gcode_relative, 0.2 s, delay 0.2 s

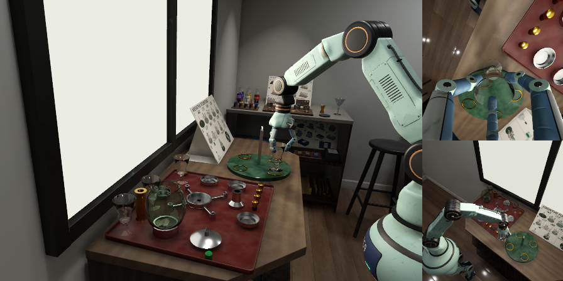R 398 -361 163, -1 1 -100, 100 6 -1, 48, tips 0 -29 146, 30 16 146, -30 16 146. Base. Camera 356 852 562, 25 -92 -31, -96 -27 4

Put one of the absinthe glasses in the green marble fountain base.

G91 G1 X0.9 Y-21.9 Z-14.9 A0.1 B0.4 C-1.3 S33.8
